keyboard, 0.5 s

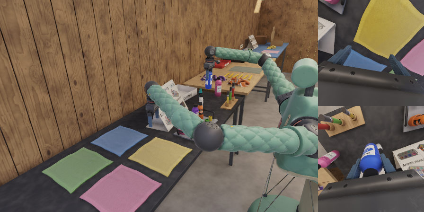R 400 495 1752, 0 100 0, -60 1 -80, 54. L -60 590 1160, 0 100 0, -32 0 -95, 110. Base. Camera 774, -2 39 92, 100 5 0

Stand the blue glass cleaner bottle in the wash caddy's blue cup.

R> a48 r8 s97 x6
